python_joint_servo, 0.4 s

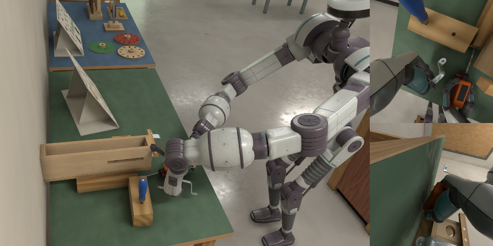R joints 64 16 -65 82 14 -19 -45, 837 172 830, 92 11 -37, -11 99 2, 36, tips 26 30 153, 30 87 155, 5 85 154. L joints 104 35 -103 51 109 -83 70, 822 292 885, -49 -63 -61, -28 -55 79, 1, tips 22 -47 153, 29 -69 155, 5 -69 154. Torso joints 490. Base. Camera 1146 1197 1888, -26 -76 -60, -97 23 13
right.servo_j([1.113, 0.285, -1.135, 1.428, 0.252, -0.326, -0.778])
right.gripper.move(0.036)
right.move_thumb(0.026, 0.030, 0.153)
right.move_index(0.030, 0.087, 0.155)
right.move_middle(0.005, 0.085, 0.154)
left.servo_j([1.823, 0.612, -1.797, 0.889, 1.909, -1.454, 1.221])
left.gripper.move(0.001)
left.move_thumb(0.022, -0.047, 0.153)
left.move_index(0.029, -0.069, 0.155)
left.move_middle(0.005, -0.069, 0.154)
torso.move(0.490)
base.move(0.000, 0.000, 0.000)

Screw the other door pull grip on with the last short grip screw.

right.servo_j([1.119, 0.284, -1.140, 1.424, 0.261, -0.329, -0.776])
right.gripper.move(0.020)
right.move_thumb(0.026, 0.057, 0.146)
right.move_index(0.030, 0.069, 0.150)
right.move_middle(0.006, 0.080, 0.153)
left.servo_j([1.823, 0.611, -1.797, 0.886, 1.909, -1.454, 1.220])
left.gripper.move(0.000)
left.move_thumb(0.024, -0.070, 0.144)
left.move_index(0.029, -0.054, 0.149)
left.move_middle(0.006, -0.060, 0.150)
